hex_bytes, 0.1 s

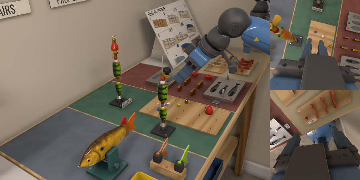R 493 367 1066, 0 100 0, 80 0 60, 94. L 124 334 726, -53 79 32, 52 0 85, 21. Base. Camera 489, -3 46 89, 100 6 0

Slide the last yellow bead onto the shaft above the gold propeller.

8008008008008008000007BC8A18E77FB7FE80AC63800800800
